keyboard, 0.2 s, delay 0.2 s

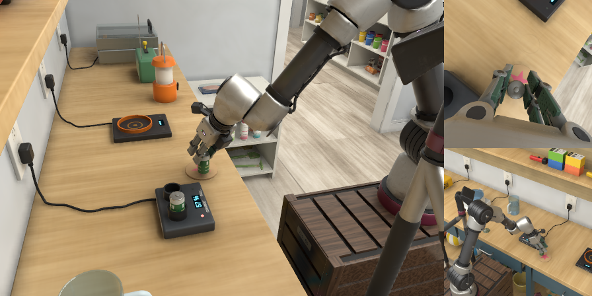R -38 518 823, -34 85 40, 76 0 65, 32. Camera 596, 2 52 85, 100 -4 0

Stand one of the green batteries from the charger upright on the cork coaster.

> x9
